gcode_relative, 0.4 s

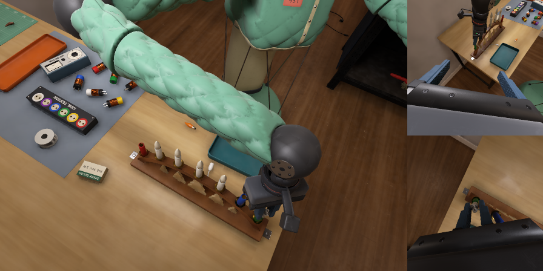R 831 -336 142, 25 0 -97, 3 -100 1, 19. L 803 -61 335, 8 -78 -63, -95 13 -28, 110. Camera 916 -524 680, -48 14 -87, 17 98 7

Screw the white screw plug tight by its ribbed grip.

T1 G91 G1 X0.9 Y-0.2 Z0.2 A0.1 B0.2 C40.6 S19.1
T2 G91 G1 X-0.1 Y-0.4 Z0.0
